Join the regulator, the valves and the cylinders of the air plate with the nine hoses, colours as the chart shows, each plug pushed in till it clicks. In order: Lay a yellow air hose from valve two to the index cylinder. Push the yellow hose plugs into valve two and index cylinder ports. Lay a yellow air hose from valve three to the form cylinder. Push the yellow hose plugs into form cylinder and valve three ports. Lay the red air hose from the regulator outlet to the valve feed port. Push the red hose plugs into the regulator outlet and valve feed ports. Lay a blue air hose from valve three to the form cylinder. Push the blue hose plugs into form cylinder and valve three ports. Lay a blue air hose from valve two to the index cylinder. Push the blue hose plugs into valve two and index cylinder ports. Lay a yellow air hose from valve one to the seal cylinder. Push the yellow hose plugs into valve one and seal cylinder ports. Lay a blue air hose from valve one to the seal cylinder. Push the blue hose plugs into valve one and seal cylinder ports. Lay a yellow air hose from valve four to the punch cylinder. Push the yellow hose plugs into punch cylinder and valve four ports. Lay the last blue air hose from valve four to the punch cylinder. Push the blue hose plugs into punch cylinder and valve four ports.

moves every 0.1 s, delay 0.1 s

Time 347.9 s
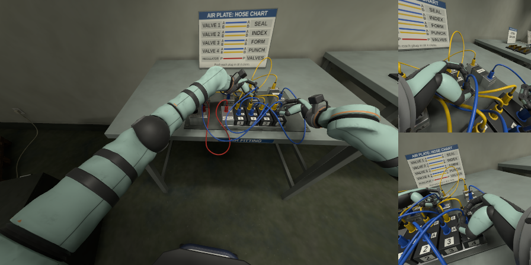C549 R568579343433556548559502581000t517532588i518544590m506537553e624573244 L556579367576559472466500406000t520467588i522455591m506463553e470560301 E509533

R500504503t499506499 L501504503t497495499i495507497
R500497503t498503500i499496499m500500502 L501499503t496498500i494504498m500500502
R500496503t498498501i498503500m500500505 L500498502t496503501i495498499m500501506
R501496500t499495501i498509501m500501506 L496499501t497506502i497493500m500501507
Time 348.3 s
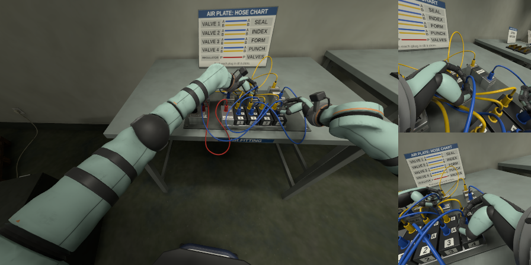C549 R568577342433557547559503581000t516530590i517544591m506537554e624572243 L556578366576559472466499406000t517469589i517455592m506463554e469559300 E509533

R506492493t499496501i498511501m500500505 L487496501t498506501i498491500e486499505
R513486487t499496501i498507501m500500504 L479488501t497505501i498493500m499500504
R516473484t499498500i499503500m500499503 L476473501t498504501i499497500
R515462483500499499500t500498500i500502500 L475462500500500501500t499503500i499498500m500500502
